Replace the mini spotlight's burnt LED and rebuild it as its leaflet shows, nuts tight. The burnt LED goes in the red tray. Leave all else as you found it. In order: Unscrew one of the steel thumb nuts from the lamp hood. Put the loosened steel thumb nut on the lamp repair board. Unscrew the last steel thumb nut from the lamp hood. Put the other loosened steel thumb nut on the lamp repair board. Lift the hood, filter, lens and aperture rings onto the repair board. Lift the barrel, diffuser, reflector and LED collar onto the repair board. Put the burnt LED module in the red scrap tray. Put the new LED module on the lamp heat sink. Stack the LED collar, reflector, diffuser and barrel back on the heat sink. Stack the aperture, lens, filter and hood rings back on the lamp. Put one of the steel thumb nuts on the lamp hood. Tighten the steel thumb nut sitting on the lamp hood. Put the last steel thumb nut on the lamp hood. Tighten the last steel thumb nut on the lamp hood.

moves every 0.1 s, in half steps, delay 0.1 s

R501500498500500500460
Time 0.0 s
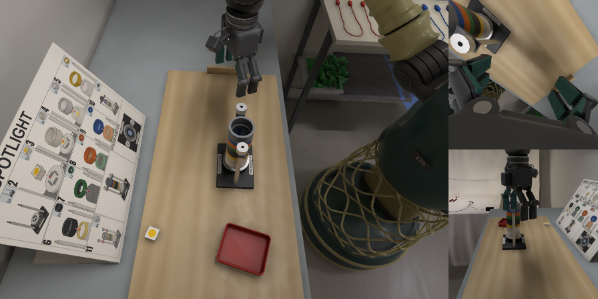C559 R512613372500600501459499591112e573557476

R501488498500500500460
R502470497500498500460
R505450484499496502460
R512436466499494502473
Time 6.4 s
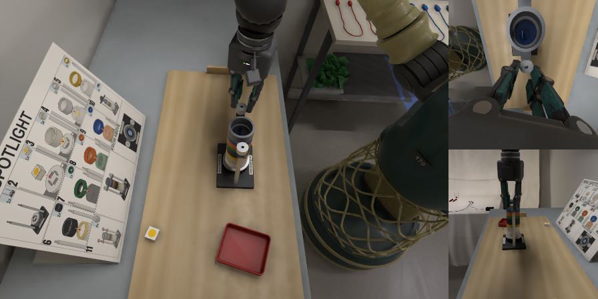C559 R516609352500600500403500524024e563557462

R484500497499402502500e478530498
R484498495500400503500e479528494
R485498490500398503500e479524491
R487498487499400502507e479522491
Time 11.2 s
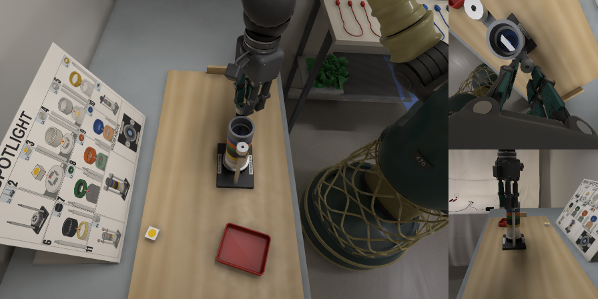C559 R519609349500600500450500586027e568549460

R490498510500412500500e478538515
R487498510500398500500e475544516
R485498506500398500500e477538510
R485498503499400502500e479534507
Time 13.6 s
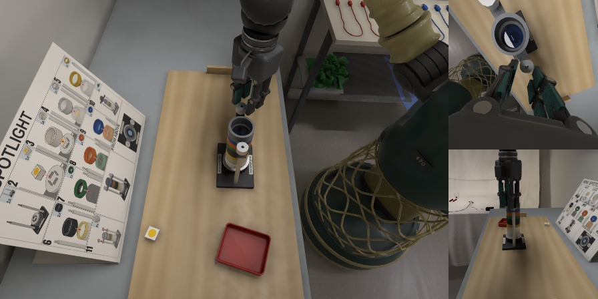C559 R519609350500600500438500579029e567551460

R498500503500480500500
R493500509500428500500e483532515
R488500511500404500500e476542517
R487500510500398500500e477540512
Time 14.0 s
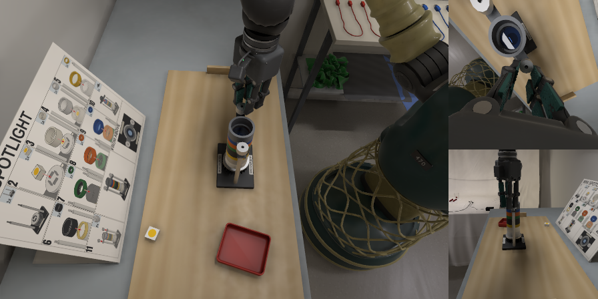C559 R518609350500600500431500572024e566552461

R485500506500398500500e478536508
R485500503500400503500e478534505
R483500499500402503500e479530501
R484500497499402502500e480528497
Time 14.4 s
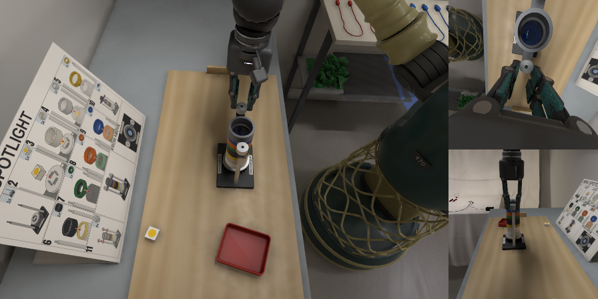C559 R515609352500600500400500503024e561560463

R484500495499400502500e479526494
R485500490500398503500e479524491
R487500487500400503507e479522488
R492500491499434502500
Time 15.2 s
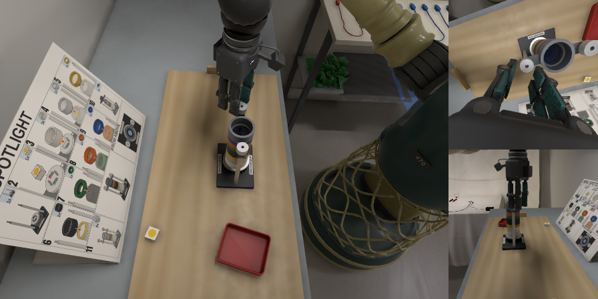C559 R511609350500600500440500420033e556567461

R517498508500600500500e521476509
R516500505500600500500e521474506
R517500501501600498500e522470502
R518498497501600498500e520470498
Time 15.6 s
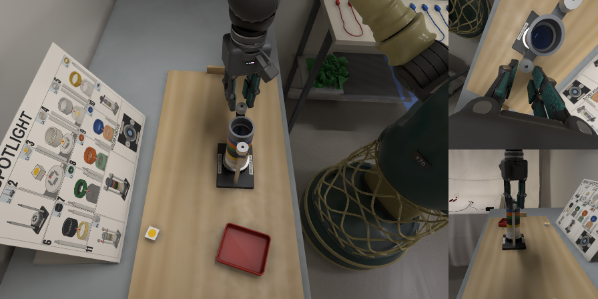C559 R514609352500600500401500483030e560562463

R518498494500600500500e521468496
R516498493500600500500e522464492
R516498490500600500500e523462488
R513498487500596500500e521462483
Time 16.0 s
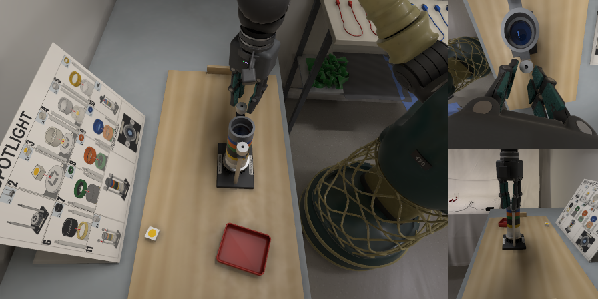C559 R518609351500600500417500556030e565554462

R507500491500560500500
R501500496498520499500
hold
hold
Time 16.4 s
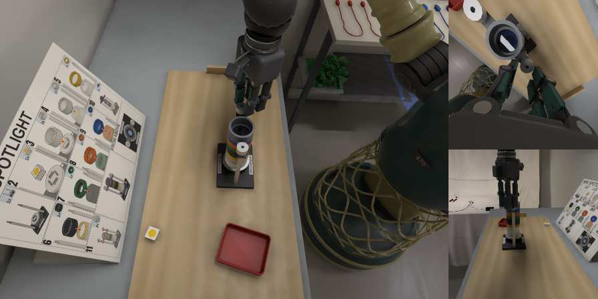C559 R519609349500600500451500587030e568549460

R498498506502456501487
R491498511502412501500e480536515
R486500512500398500500e475544516
R484500507500398500500e477538510
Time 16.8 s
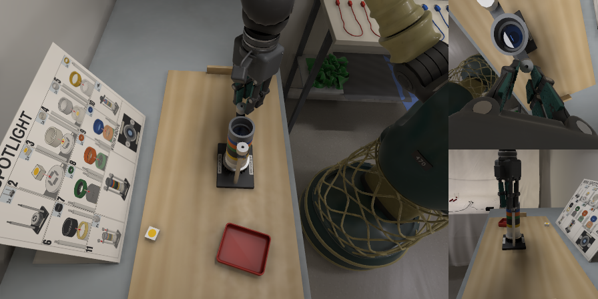C559 R518609351500600500425500567024e566553461

R483500505500400500500e478534505
R483500502499400502500e478532502
R483500499499400502500e478530498
R484500495499402502500e479528494
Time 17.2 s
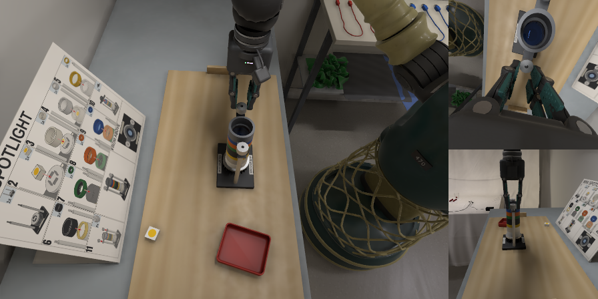C559 R515609352500600500400500495024e561561463

R485500490500400503500e479526491
R486500489500398503500e479524491
R489500488499410502507e482520491
R495500493499450502500
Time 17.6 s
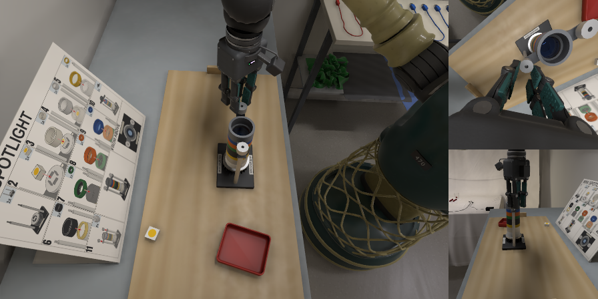C559 R511609351501600500431501427024e556566461

R500500500499498502510
R505500507499550502506
R511498509500588500500e518482512
R517498508500602500500e518480512
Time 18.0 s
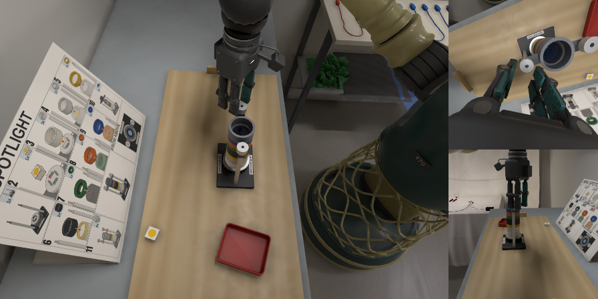C559 R511609350500600500435500424033e556566461

R518500507500602500500e521476509
R517500504500600500500e522472505
R517498501501598498500e520472501
R518498497501598498500e520470498
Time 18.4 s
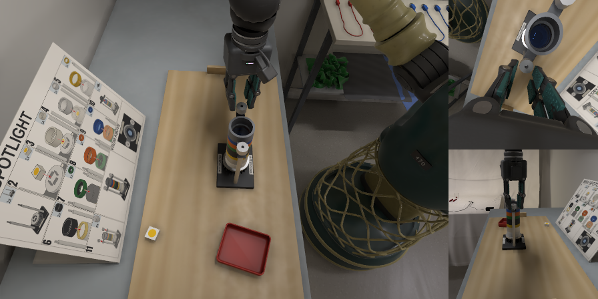C559 R514609352500600500400500490030e561561463

R518500494500600500500e521466493
R516498490500600500500e522464489
R513498487500602500500e522460485
R510498488498584499497e518466487
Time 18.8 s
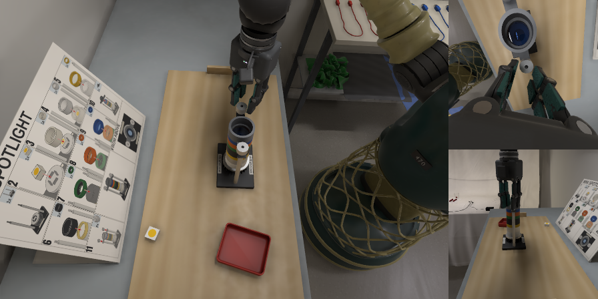C559 R518609351500600500421500562030e565554462

R505498494500542500500e509484492
R499500502500490500490
R493500509500438500500
R488500511500408500500e478538515
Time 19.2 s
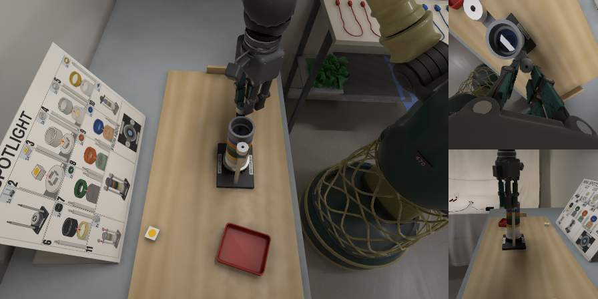C559 R519609350500600500446500584024e567550460

R485500509500398500500e473542514
R484500507500400500492e477538510
R483500505499400502500e478536505
R483500499499400502500e479530501
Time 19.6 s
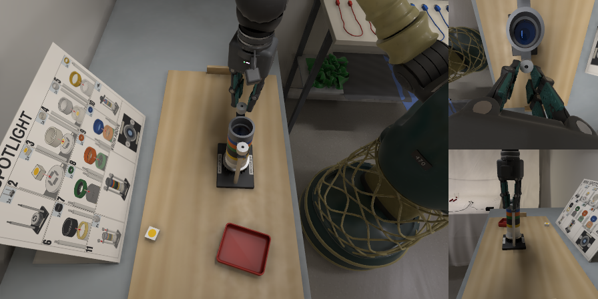C559 R516609352500600500403500526024e562558463

R483500496499400502500e480526497
R484498495500400503500e479526494
R485498490500400503500e479526491
R487500487499398502507e480522489
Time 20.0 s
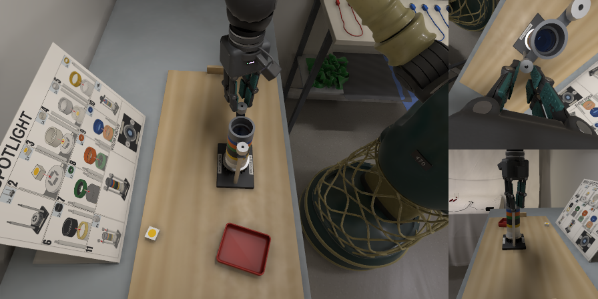C559 R513609351501600500412501452024e558564462

R490500490499424502500e486516492
R497500495499466502510
R503500502499520502506
R508498509499572502500e514486511
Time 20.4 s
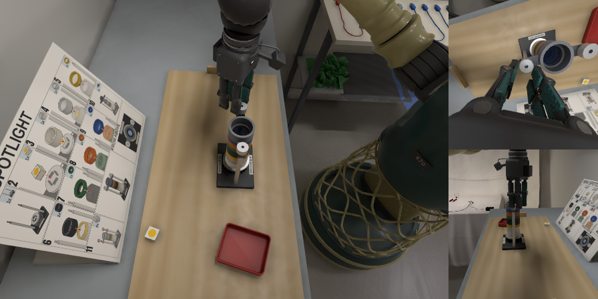C559 R511609350501600500450501414034e555568460

R514498511500598500500e520480513
R517500508500602500500e521476509
R516500505500600500500e521474506
R517498501500598500500e520472503
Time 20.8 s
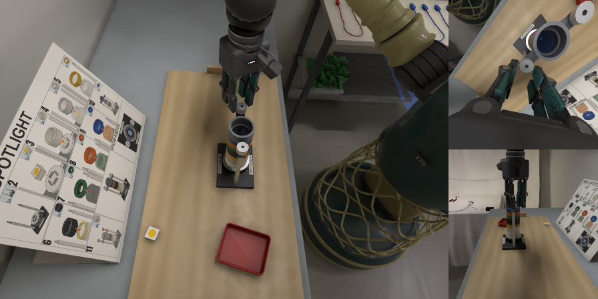C559 R513609352500600500408500461030e559564463

R518498499501598498500e520472501
R517498495501600498500e521468496
R516498493500600500500e521466493
R517498488500602500500e522462489
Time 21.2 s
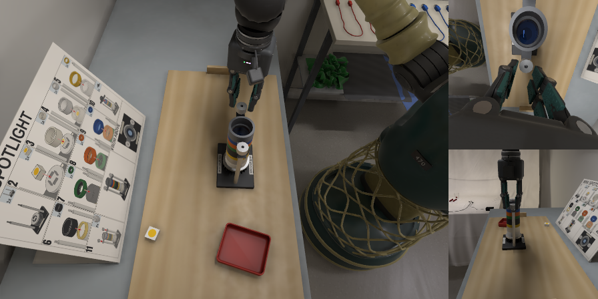C559 R517609352500600500406500535030e563557463

R513500487500600500497e522462485
R507500491500568500500
R502498497500522500487
R496498505498468499500
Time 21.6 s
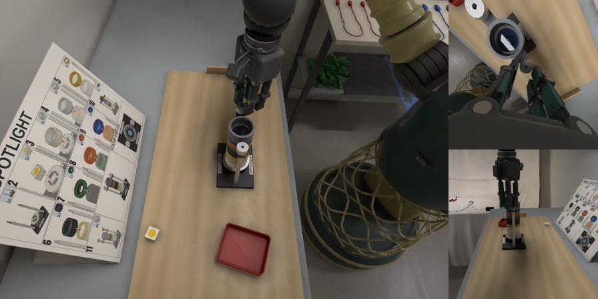C559 R519609350499600500449499586027e567550460

R491498508500422500500e480532515
R487498510500402500500e475542516
R485498509500400500492e477538512
R483498505499400502500e479534507
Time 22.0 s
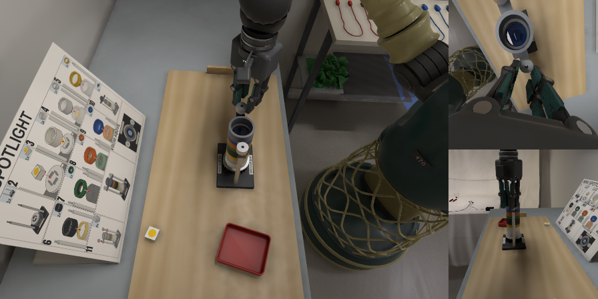C559 R518609351500600500416500554024e564555462

R483498502499400502500e479532504
R483498499499400502500e480530499
R484498495499402502500e480528497
R485498493499400502500e479526494
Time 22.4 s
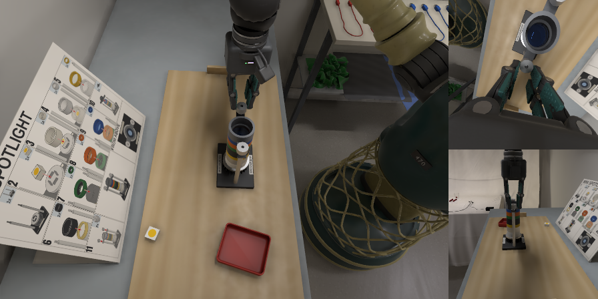C559 R514609352501600500402501480024e560562463

R486498489499400502500e481524492
R489498488499404502500e482522491
R493498492499440502500
R498498496499480502500
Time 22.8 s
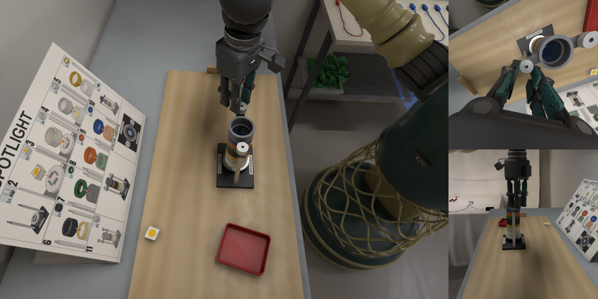C559 R511609350501600500442501418024e555567460

hold
hold
R505498507499544502510
R511498512499590502506e519482515
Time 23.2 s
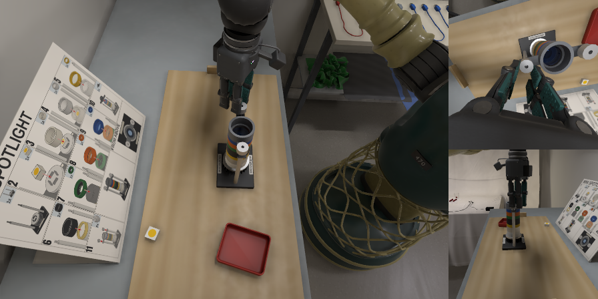C559 R511609350501600500450501414024e555568460

R515498510500604500500e520480513
R515500507500600500500e521476509
R517500504500600500500e521474506
R520498501498600499500e520474503
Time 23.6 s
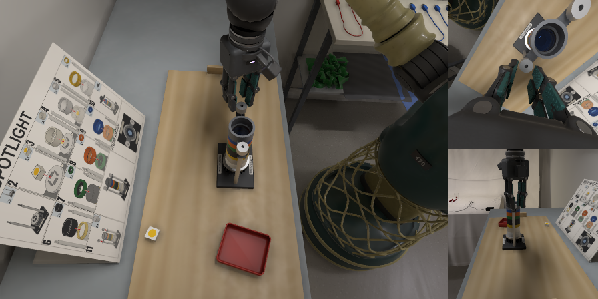C559 R513609352500600500405500468030e559563463

R518498497498600499500e521470499
R515500494501598498500e521466493
R516500493501598498500e520464491
R514498488500602500500e521462486
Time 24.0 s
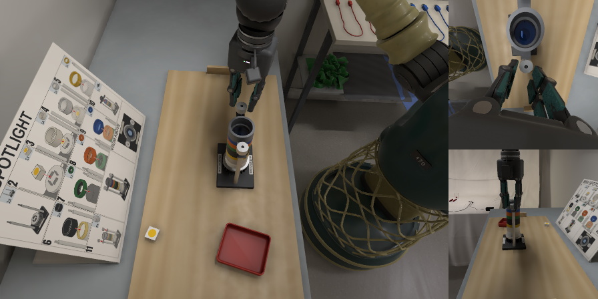C559 R517609352500600500409500542030e563557463

R512498489500592500497e520466485
R506498492500552500500
R501500498500502500488
R495500506500448500500
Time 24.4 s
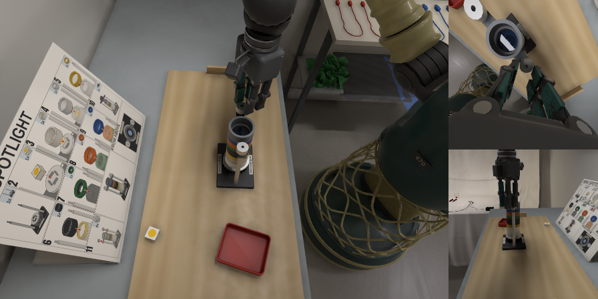C559 R519609350499600500450500587027e567550460

R490500510500410500500e478538515
R487500510500398500500e473544514
R484500507500400500500e477538510
R483500505500400500500e479534504
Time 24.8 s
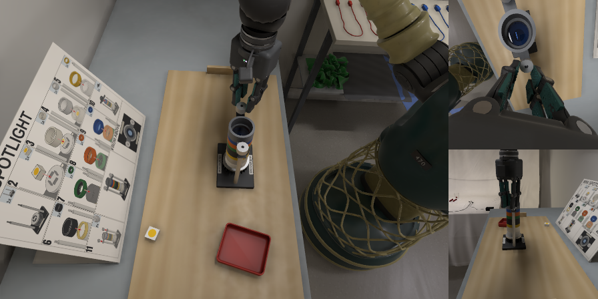C559 R517608352500600500412500547024e564556462

R484500500499400502500e479530501
R484500497499400502500e478528498
R484500495500402503500e479526494
R485500490500400503500e479526491
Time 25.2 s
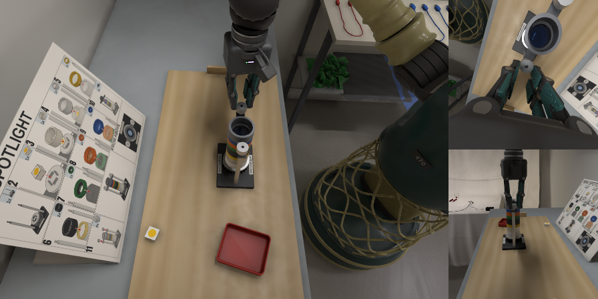C559 R514608352501600500404501473024e559563463

R487500487499398502500e480524489
R490500490499416502507e483520492
R495500493499458502500
R502500501499508502510
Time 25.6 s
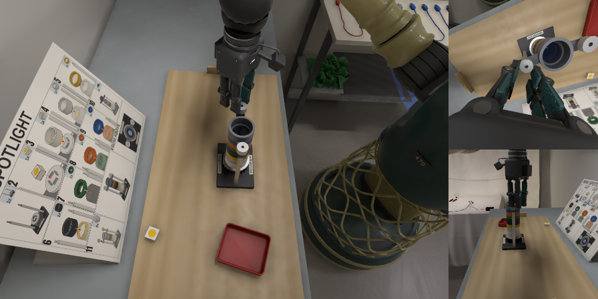C559 R511608350501600500445501416024e555568460

R507500508499560502506
R512498510500594500500e520480513
R517498508500602500500e520480511
R516500505500600500500e521476509
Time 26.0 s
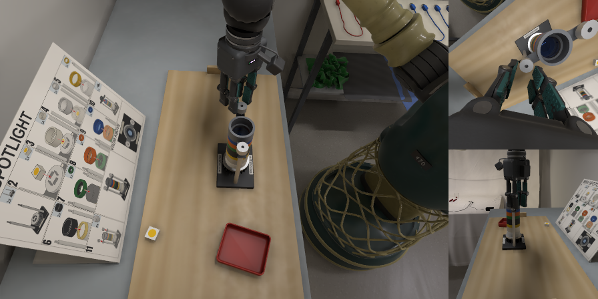C559 R512609351500600500419500441030e557565462

R517500504500598500500e521474506
R518498499501598498500e520472501
R518498497501600498500e521468496
R516498493500600500500e521466493
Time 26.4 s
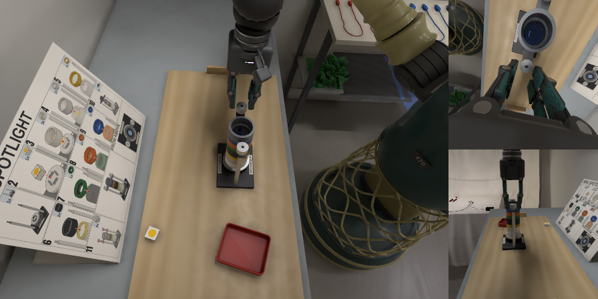C559 R516609352500600500401500513030e561560463

R516498490500602500500e520464491
R513498487500602500497e521462486
R509498489498576499500
R505498494500532500489
